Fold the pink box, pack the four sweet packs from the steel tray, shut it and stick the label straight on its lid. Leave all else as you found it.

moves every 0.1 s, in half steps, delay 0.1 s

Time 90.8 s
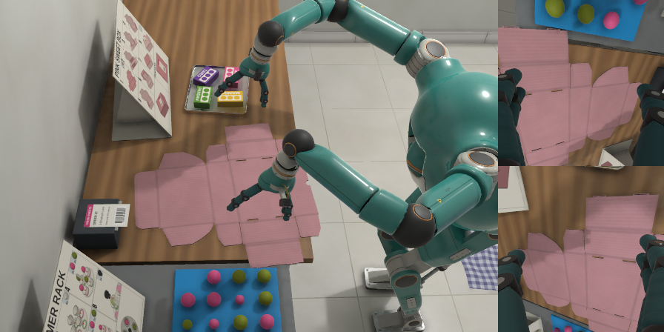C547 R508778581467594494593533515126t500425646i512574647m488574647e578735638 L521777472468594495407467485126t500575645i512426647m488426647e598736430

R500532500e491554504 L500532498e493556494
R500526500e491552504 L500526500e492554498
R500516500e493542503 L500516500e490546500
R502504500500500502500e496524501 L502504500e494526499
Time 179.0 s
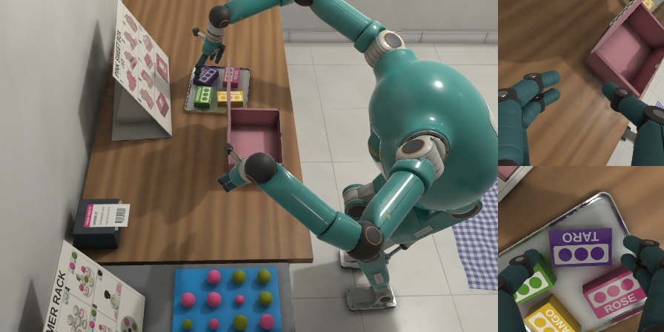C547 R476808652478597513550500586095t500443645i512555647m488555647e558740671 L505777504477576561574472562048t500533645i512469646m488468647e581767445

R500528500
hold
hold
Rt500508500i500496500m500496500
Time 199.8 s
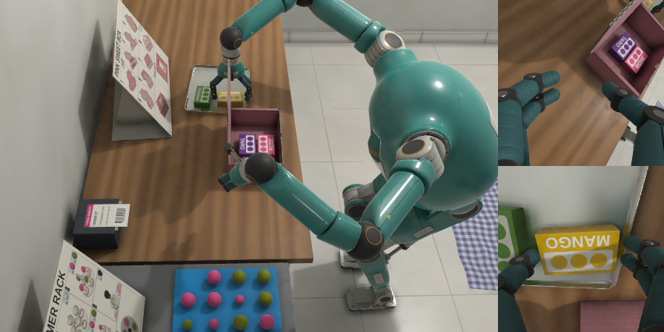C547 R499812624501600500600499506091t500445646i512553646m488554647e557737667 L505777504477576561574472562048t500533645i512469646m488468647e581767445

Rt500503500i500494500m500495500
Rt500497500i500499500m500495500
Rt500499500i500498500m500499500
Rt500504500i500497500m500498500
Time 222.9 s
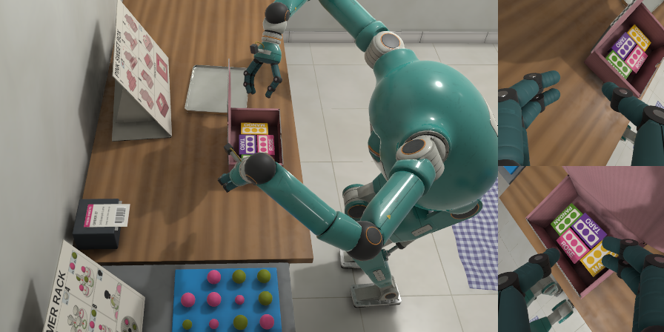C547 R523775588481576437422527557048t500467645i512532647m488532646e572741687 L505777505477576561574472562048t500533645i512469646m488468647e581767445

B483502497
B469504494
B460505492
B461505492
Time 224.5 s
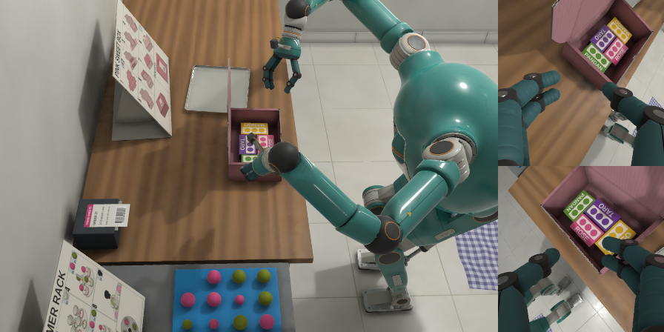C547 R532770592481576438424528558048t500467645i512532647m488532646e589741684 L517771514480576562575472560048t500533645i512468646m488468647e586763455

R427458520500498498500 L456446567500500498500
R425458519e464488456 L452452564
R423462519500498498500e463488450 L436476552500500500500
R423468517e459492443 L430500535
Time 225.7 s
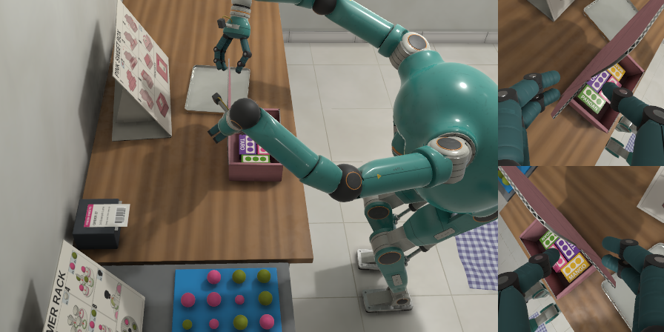C547 R499760597483576438423529557048t500467645i512532647m488532646e573740661 L498761532481576562575471559048t500533645i512468646m488468647e571754478

L500498500
R498500500
L500498500
hold
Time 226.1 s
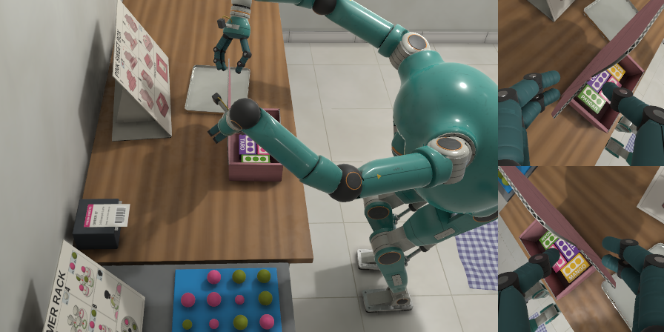C547 R499760597483576438423529557048t500467645i512532647m488532646e573740661 L498761532481576562575471559048t500533645i512468646m488468647e571753478

hold
R499522504503514495500 L502524502497486493500
R499540506506528489500 L503544507495470487500
R499538504507534485500 L503540507493466486500
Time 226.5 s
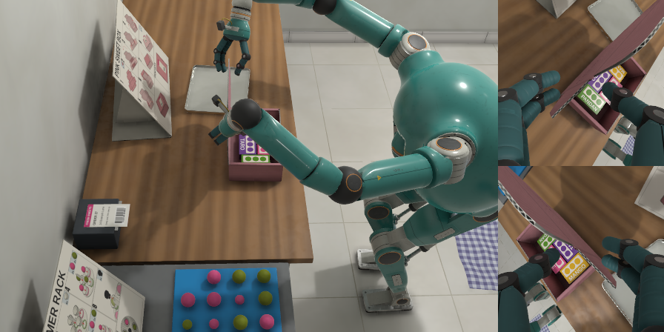C547 R498764597480579442430531565048t500467645i512532647m488532646e574740663 L498766532478578558566468568048t500533645i512468646m488468647e572756476

R502520500507534485500 L503524505493466486500
R502508498507534487500 L504510503493466486500
R503502496507534487500 L504502503493466486500
R505500497504536489500 L505500503497466487500
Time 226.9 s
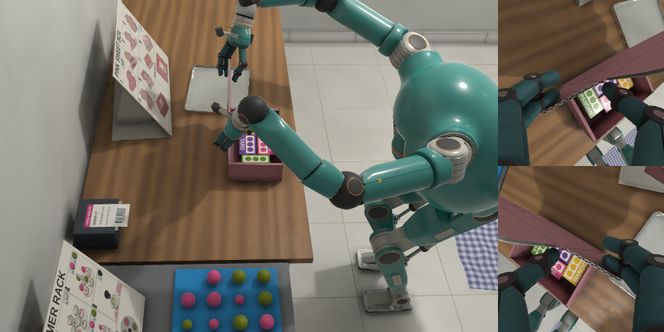C547 R499767597475584451453533582048t500467645i512532647m488532646e575738663 L499769533473584547543467584048t500533645i512468646m488468647e573755475

R509498498502536490500 L507500504498464489500
R510498500500536492500 L510500502500464492500
R510498500499536494500m500499500 L510500502502464492500m500501500
R511500498497536493500m500498500e513480507 L510500500504464493500
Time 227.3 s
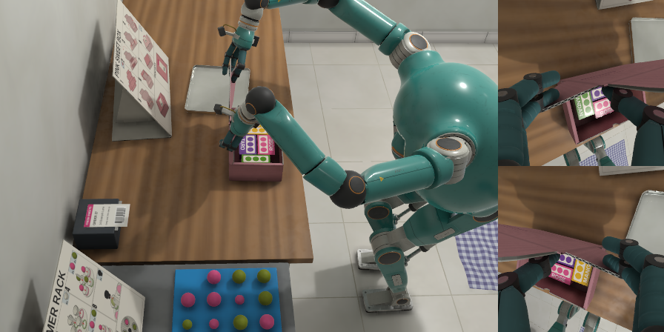C547 R500767597468586460479535591049t500467645i512532647m488533647e577734664 L500769534467586539517465592049t500533645i512468646m488467647e574754473

R511500498494536491500e511482504 L512500502506464491500m500502500
R511498496490536490500m500498500e509486504 L512500502510464490500
R511498496490536490500 L509500504512464490500
R509498496488536487500t500500501 L509500506513466488500
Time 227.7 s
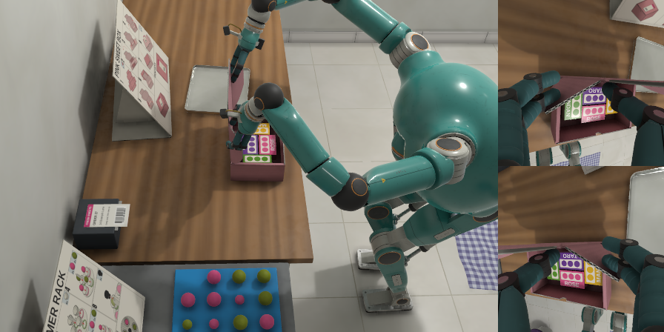C547 R503767597464586464506541591048t500467645i512532647m488532647e579731665 L503769534463586535490459591048t500533645i512468646m488468647e575754471

R509498494484534487500 L509498506515466487500
R508498491482530488500 L509498508519468488500
R508500489478528489500 L510500510523472488500
R508500489474526489500t500498500 L508500512525476489500
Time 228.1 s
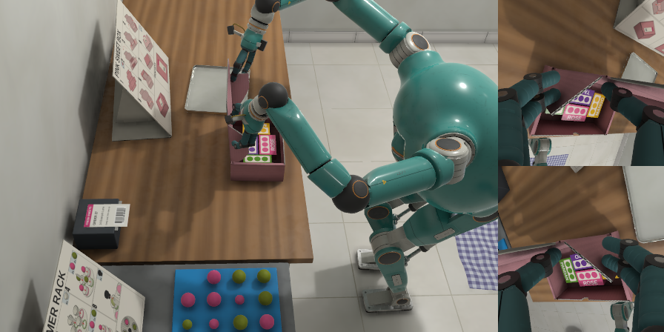C547 R505767595464584460530551581046t500469646i512532647m488532647e580731667 L505769536462584538466449579047t500532645i512468646m488468647e575756470

R508500491472520488500t500497500 L508500512527480489500t500502501
R505500495469510492500 L505500505532490494500
R502500502466500497500t500497500 L502498498535502497500t500503501
R501500506464494499500t500497500 L500498492537506499500
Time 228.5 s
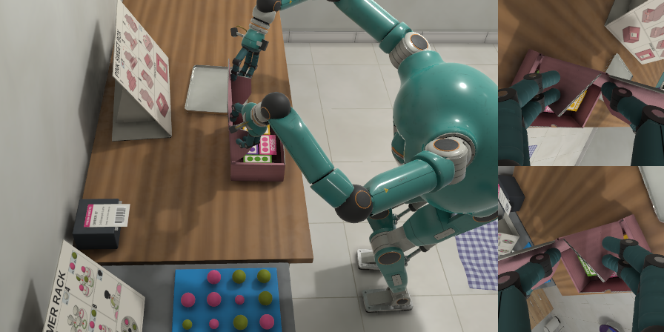C547 R506767594465576445540565564048t500467646i512532647m488533647e582735673 L506768537463576554458435563048t500533646i512468646m488467647e578761465

R500500508464492499500 L500500492536508501500m500501500
R500500508464492499500t500499500 L500500492537508499500
R500502508464494497500t500501500m500497500 L500500492537506497500t500500499
R498502508462496494500 L499502494536504495500t500499499m500503499
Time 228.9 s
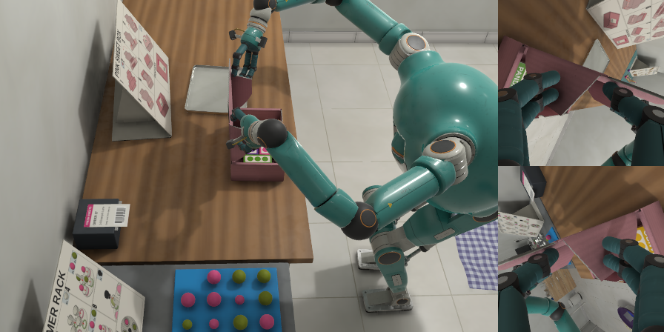C547 R506766595470558425538580546050t500465646i512532647m488534647e585744680 L506768535467558574460420544050t500534646i512468646m488465647e582770459

R498502508463498492500m500496499 L497504493536502493500m500504499
R496504507463498490500e505536515 L497504493537502491500m500505499
R496506507466498487500m500495499 L498504491535502489500
R496506507466498485500 L496504491534502484500
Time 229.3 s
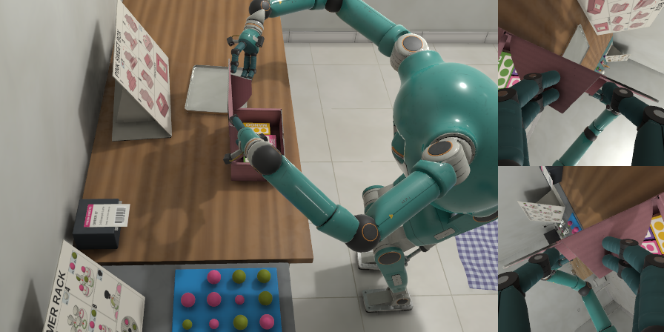C547 R505766597474538411544586524049t500466646i512532647m488532646e586753684 L505768534471538588455414522048t500533645i512468646m488468646e584780458

R497506505467498481500t500499500i500502500m500498500 L495506493532502482500t500501500i500498500m500502499
R493506505470498478500 L495506497529502479500m500501500
R493508503474498476500t500497500i500503500m500502500 L493506496527502477500t500503500i500497500m500499500
R493508503477498473500t500498500m500502500 L492508498524504472500m500498500
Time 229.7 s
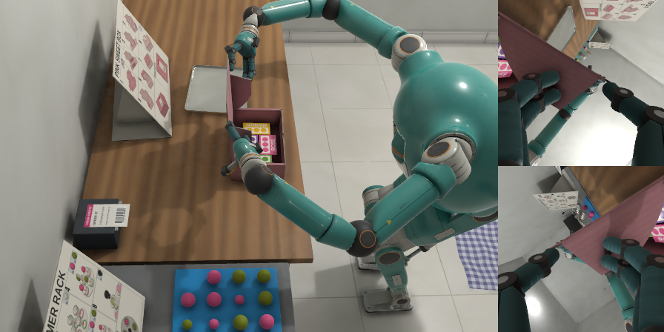C547 R504767598480521404558581506050t500466646i512533647m488531646e584761683 L504769532476521595442419504050t500534645i512467646m488468646e584786460

R494508501480496469500t500497500i500503500m500504500 L492508498520504469500t500503500i500497500m500497500
R492508500482496468500m500504501 L492506500517504469500m500497500
R494506499486496467500t500498500i500502500m500505501 L494506501515504468500t500502500i500497500m500496501
R496506499491498465500 L496504501511502466500
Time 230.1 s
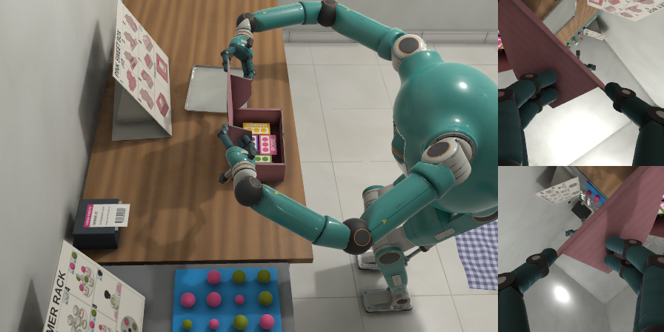C547 R503769599487512402576565498056t500463646i512536647m488536647e581765680 L503771532483512598425435495056t500537645i512464646m488464646e582788464

R496504497493498464500t500498500i500502500m500504500 L496504501507502465500t500502500m500497501
R496504497493498464500 L496502501507502465500
R496502497495498464500t500498500i500502500 L498504502506502462500t500502500i500498500m500497500
R496502497495498462500m500501500 L498504502504502462500
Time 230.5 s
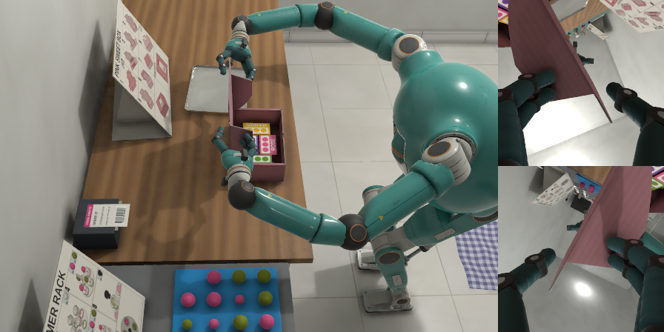C547 R502770599492510401591542497060t500461645i512537647m488540647e578765677 L502771532488510599409458494060t500538645i512463646m488461647e580786466

R496502497495500462500t500498500i500502500m500501500 L497502504503502464500t500502500
R496504497497500463500e490490488 L495502503505500464500
R498502500497498463500i500502500m500501500 L496502501504500462500t500502500i500498500m500499500
R496502497497498465500t500499500 L498502502504502462500
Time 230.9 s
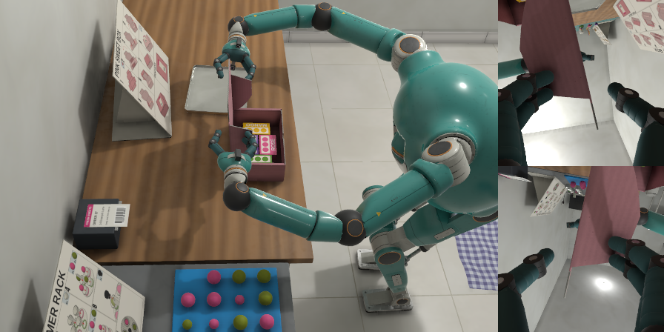C547 R501770598496509401599514498063t500460645i512539647m488541647e576764674 L501772532492510599401486494063t500540645i512461646m488459647e578784468

R496502497497498467500 L498502502503502466500
R498502498498500479500 L498504502502500480500
Rm500499500 L500500502501500494500
R500500500
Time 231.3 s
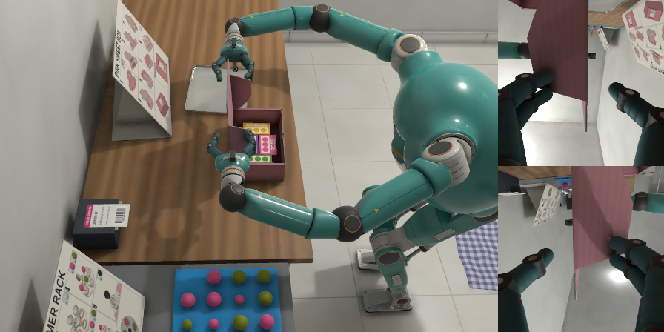C547 R501771598499508400600498498064t500459645i512540647m488541646e575764672 L501773532495508600400502495065t500541645i512460646m488459646e577783469

R500500500500500500500
Rm500498500 Lm500501500
R499500496m500499500 L499500504m500500501
R499500484501498496500t500504500i500497500m500497500 L499500516499504496500t500496500i500503500m500503500
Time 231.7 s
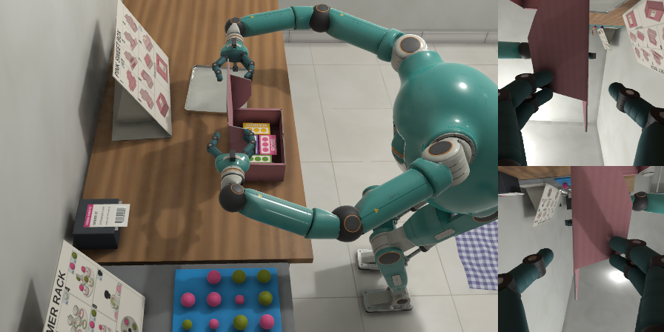C547 R501771598499508400600498499064t500459645i512540647m488541646e574764672 L501772533495508600400502495064t500541645i512460646m488459646e577783470

R500500471502494492500t500508499i500494500m500494500 L496500530500506492500t500492500i500506500m500506500
R499500473500496492500t500516497i500488498m500488499 L496500528501504494500t500484498i500512499m500512499
R499500484t500518497i500486498m500486499 L499500516501502496500t500483497i500514498m500514498
R500500490500500500500t500516497i500486498m500486498 L500502508t500483496i500515498m500516498
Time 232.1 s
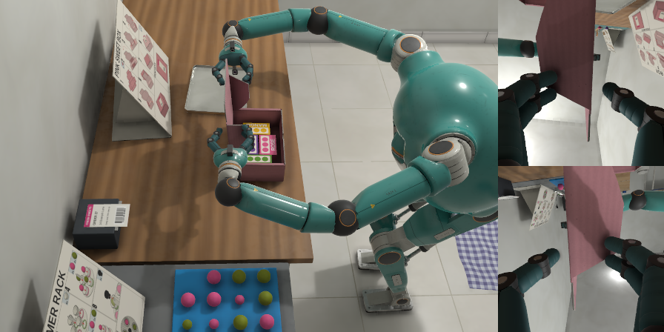C547 R501771593502508400600493501041t500473643i512530645m488532646e572764669 L501772538499508600400506499042t500527644i512470645m488468646e574782474

Rt500495502i500502501m500502501 L501502506t500505502i500498501m500499501
R501500496t500489503i500506502m500503502 Lt500511503m500497502
R501500496t500489503i500506502m500503502 L499500504t500511503i500493502m500497501
R501500496t500497501i500501501 Lt500503501i500499501m500499501
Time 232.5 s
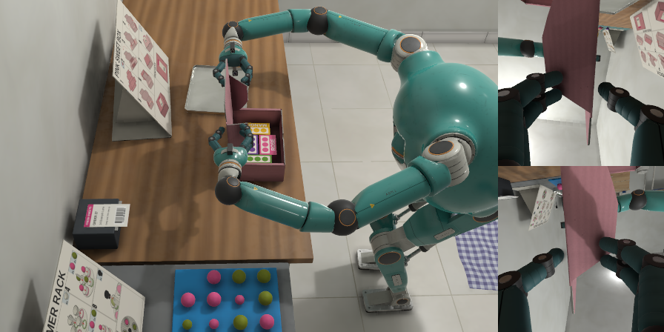C547 R501771592502508400600494502046t500468646i512531647m488532647e572764668 L501773539499508600400507498046t500532646i512469646m488469647e574782474

Rt500504500i500497500m500501500 L501500504t500496500i500503500m500503500
R501500496t500507498i500496499m500496499 L501500504t500494498i500504499m500504499
Ri500496499 L499500504t500487497i500510498m500510498
R499500496m500496499 L499500504t500491498i500506499m500508499
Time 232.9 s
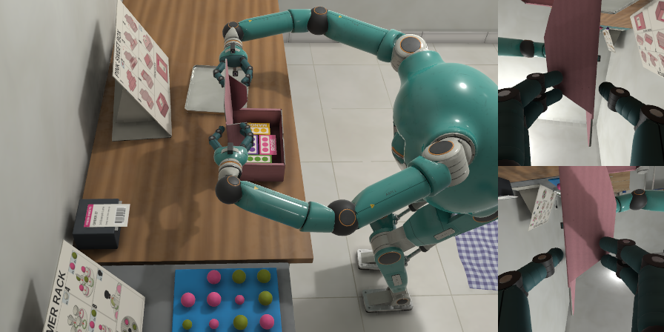C547 R502771592502508400600494502038t500473644i512528646m488529646e572764668 L501772539499508600400507499037t500526644i512473646m488472646e574783474

Rt500501500 Lt500498500i500501500m500503500
Lt500498500i500502500m500504500
R500500498 L501500504
L499500506t500497500
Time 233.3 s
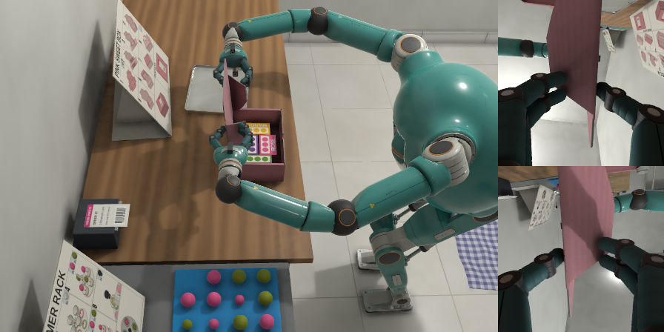C547 R501771591502508400600494502037t500474644i512527646m488529646e572764668 L501772540499508600400507498031t500524644i512477646m488476646e574783474

Li500502500
L497502505t500497500
L497502505i500502500m500504499
L497500505t500497500
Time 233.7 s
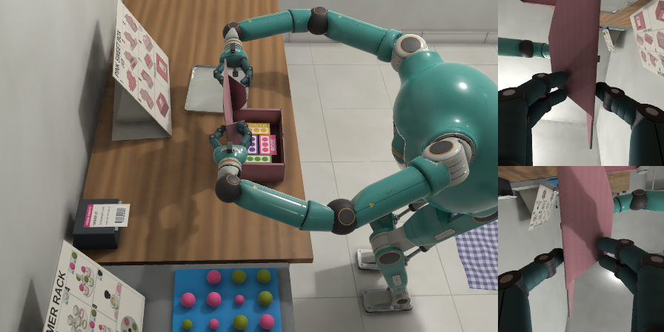C547 R502771591502508400600494502037t500474644i512527646m488528646e572764668 L500773540499508600400507498028t500522644i512478646m488476646e574783475

L497500505i500503500m500504500
L497500505t500497500
L497500505i500503500m500504500
L497500504t500497499i500503499m500504499
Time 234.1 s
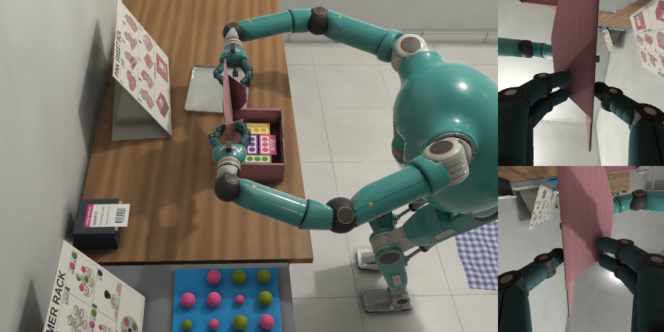C547 R502771591502508400600494502037t500474644i512527646m488528646e572764668 L500773541499508600400507498025t500521645i512479646m488478646e573782476

Lt500496499i500504499m500504499
Lm500504499
Lt500496499m500504499
Lt500495499i500504499m500505499
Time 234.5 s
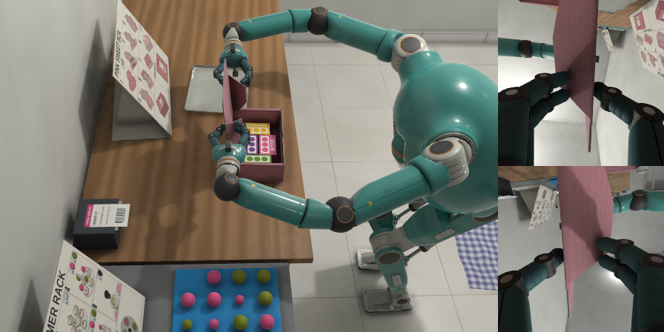C547 R502771591502508400600494502037t500474644i512527646m488528646e572764668 L500773541499508600400507498023t500520644i512480646m488479646e573782476

Lt500494498i500505499m500505499
Lt500494498i500505499m500506499
Lt500493498i500505499m500506499
Lt500492498i500506499m500506499
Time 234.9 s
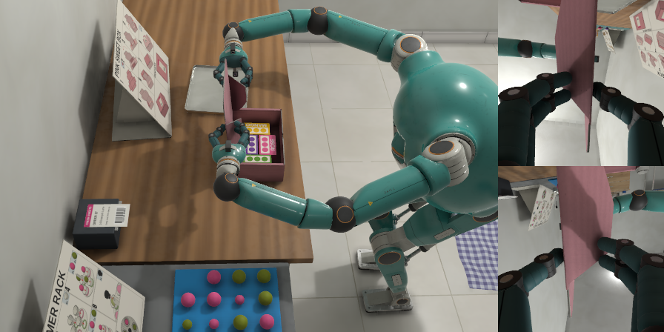C547 R502771591502508400600494502037t500474644i512527646m488528646e572764668 L500773541499508600400507498019t500518644i512483645m488482646e573782476

Lt500491497m500507498
Lt500491497i500507498m500508498
Lt500490497i500508498m500508498
Li500508497m500508497
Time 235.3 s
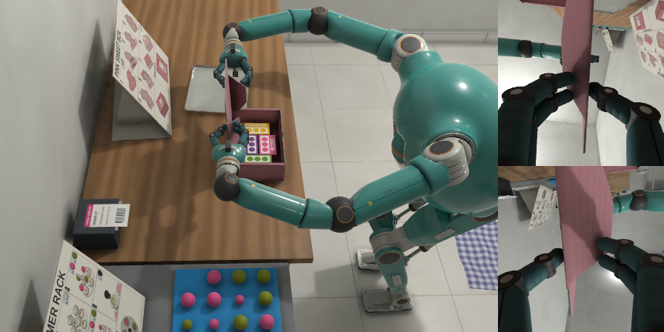C547 R502771591502508400600494502037t500474644i512527646m488528646e572764668 L500773541499508600400507498011t500514643i512486645m488485646e573782476

Lt500491497i500508498m500508497
Lt500491497i500509497m500509497
L502500502t500491497i500509497m500509497
Lt500491497i500509497m500509497
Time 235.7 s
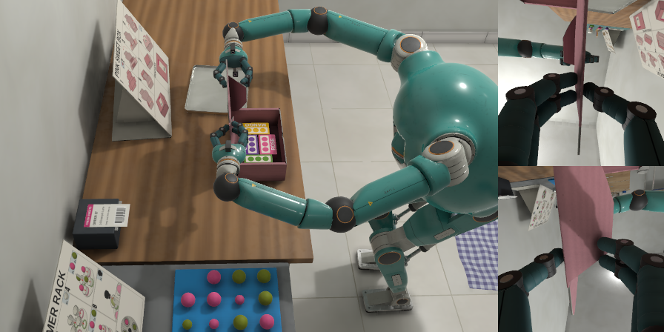C547 R502771591502508400600494502037t500474644i512526646m488528646e572764668 L500773541499508600400507498002t500509642i512490644m488490644e573782476

Lt500491496i500510496m500509497
Lt500490496i500511496m500510497
Lt500489495m500511496
R504502499499500504500 L506500501499500504500t500488494i500512495
R513502498500498512500 L514502503500502512500t500486494i500513495m500512495
R518502502500496518500 L518504504498504518500i500513494m500513494
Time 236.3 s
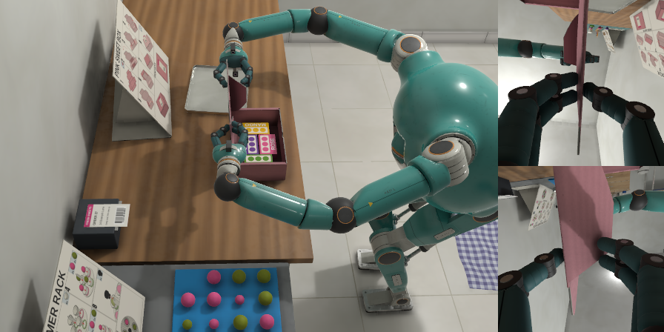C547 R502771591502508400600496502037t500474644i512526646m488528646e573764669 L501773541499509600400504499001t500509642i512491645m488490645e574783474

R520504502498496518500 L520506502498504520500t500485493i500514494
R520506502498496518500 L520508502498502520500
R518506500500498520500 L520508502498502520500
R518506500500498520500 L520510504498504520500
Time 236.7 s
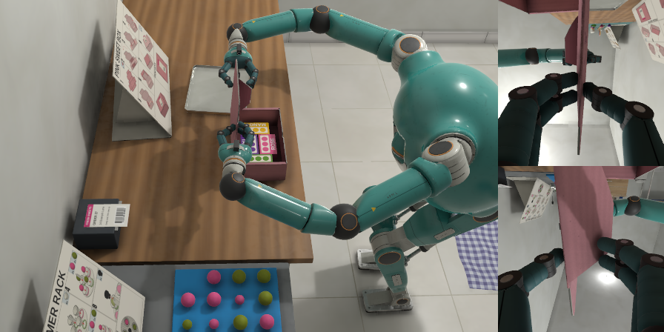C547 R507772591504508400599511505036t500474644i512526646m488528646e575765673 L505773542500509600401489501001t500508643i512490645m488491645e577786471

R520506502498496520500 L520510504498504520500i500515493m500514494
R518506502498496520500 L518512504498504520500
R518508500500496520500 L518512504496504520500
R518510500500498520500 L520514504496502520500
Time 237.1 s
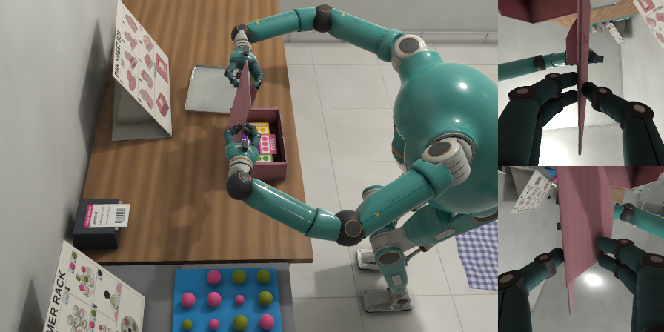C547 R511773592505508400596526507036t500474645i512526646m488528646e578767677 L509773542501511599403474504000t500508643i512490645m488491645e579788468

R518510502500498518500e511498515 L520514504498502520500
R518510502500496518500 L518514504498504520500
R516510501500496520500 L518516504496504520500
R516512501500496520500 L518516504496502520500
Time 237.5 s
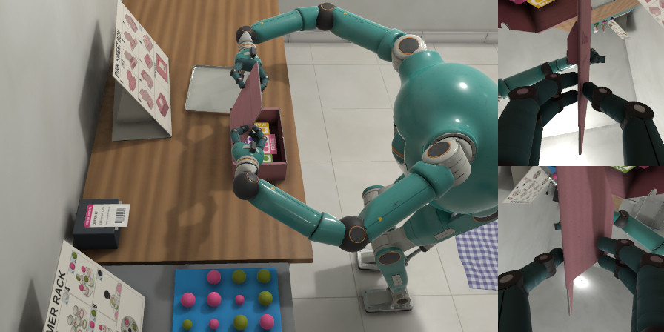C547 R515775592506509401591540509037t500473645i512526646m488528646e580767680 L514775542501513599409460506000t500508643i512490645m488491645e582790465

R516512501500498518500 L518516504496502520500
R516512501500498518500 L516516503496504520500
R516514501500498520500 L516518503496504520500
R515514499500496520500t500504500i500497500m500496500 L516518503496502520500
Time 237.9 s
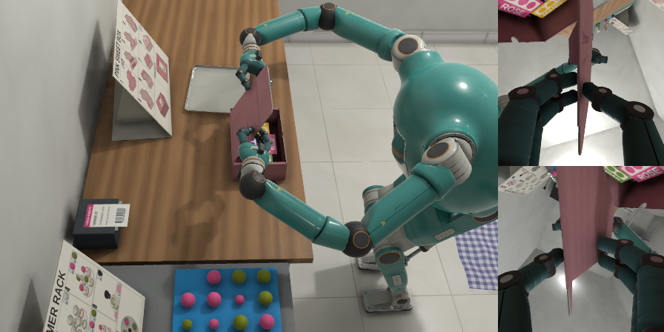C547 R519778592506510401584554511037t500473645i512526646m488528646e583769682 L518777542501515599416447509000t500508643i512490645m488491645e584793463

R514514501500496518500 L516518503496502520500i500516492
R514516501500498518500 L516520503496504520500
R514516501500498520500t500504499i500497500m500496500 L516520503496502520500
R512518500500498518500t500504499i500497500m500496500 L514518503496502520500
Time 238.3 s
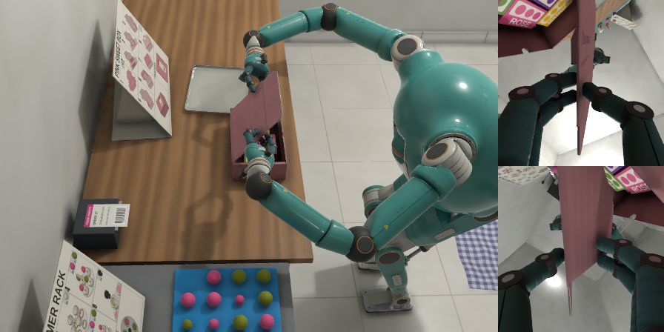C547 R522781592507511401574566513033t500475645i512524646m488526646e585770684 L522779543501518598425435512000t500508642i512490645m488491645e587795461

R512518500502498519500t500505499 L512518502496502520500
R510514502508498520500m500496499 L511520504496502520500
R505510505518500520500t500506499i500497500m500496499 L514520503496502520500
R502506509529502520500i500497499m500495499 L514518503496502522500
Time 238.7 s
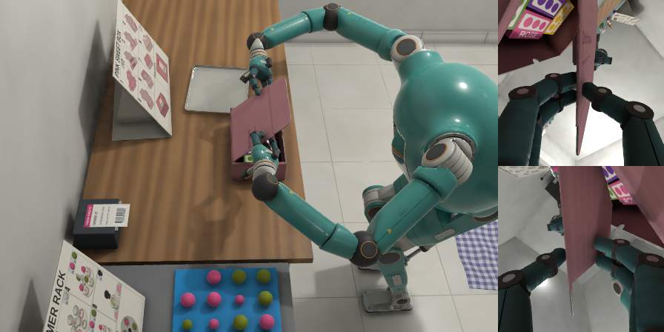C547 R525784593506517402563576517029t500477645i512522646m488524646e586769686 L525783543500520598435425515000t500508642i512490645m488491645e590797459

R502502511531502519500 L514518503494502521500
R502496513531504519500t500501500i500499500m500497500e513448509 L510516502495502515500
R499492514531506519500t500498501i500502501m500499500e514450509
R497488516528508512500t500489501i500509501m500507500e513460505
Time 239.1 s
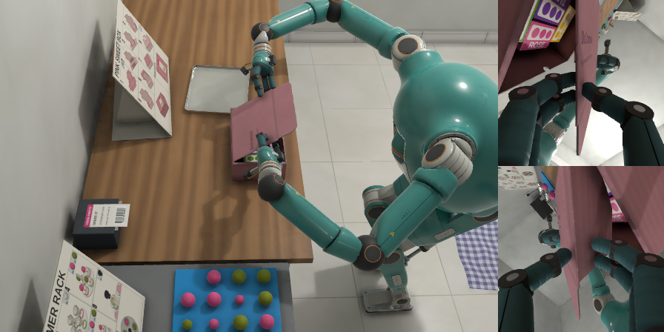C547 R525785596500540408552579534024t500480644i512520646m488523646e589759688 L527786543498523597446418519000t500508642i512490645m488491645e592799458

R495486515524510503500t500479501i500519501m500516500e508466502 Lt500486494i500517492
R494480511516512493500t500473500i500526500m500525500 L500502502500500500500
R494476509508512479500t500471500i500529500m500534499
R493472507504512470500t500474500i500527499m500530499
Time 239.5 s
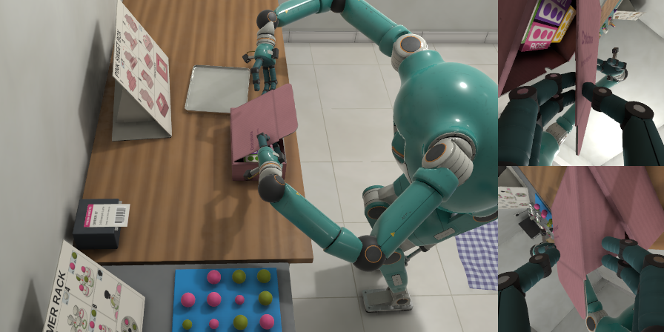C547 R524781598494553415556572541065t500458645i512540647m488541647e590753688 L527786543498523597446418518000t500508643i512490645m488491645e592799458

R491472504502514468500t500483500i500520499m500518499
R489472504502514468500t500489500i500511500m500507500
R491470504501514465500t500494500
R491470504501514465500
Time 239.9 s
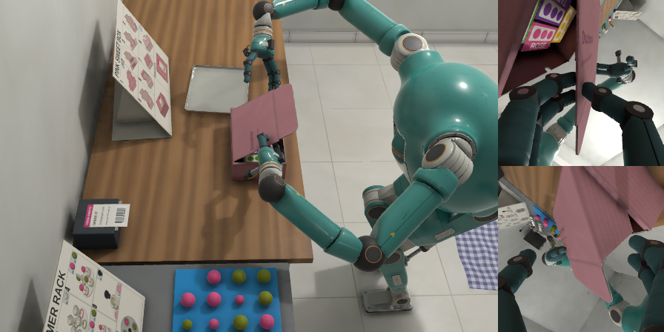C547 R522775599499556417575555536110t500436646i512564646m488564646e587750684 L527786543498523597446418518000t500508643i512490645m488491645e592799458

R491472506502514468500t500499500
R492474500502514468500t500501500
R494478491505514466500t500501500
R496488479505512466500
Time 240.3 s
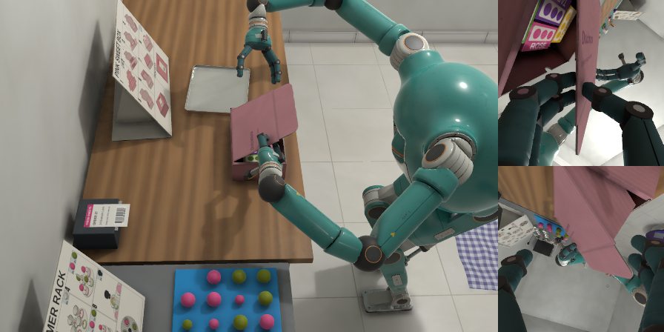C547 R521769600504557418590533527112t500435646i512564647m488564647e583747680 L527786543498523597446418518000t500508643i512490645m488491645e592799458

R499494467505512466500
R501502453507510467500e477482463 Lt500487494i500517491m500514493
R504508442507508467500e472484456
R505510436509508467500e471494453
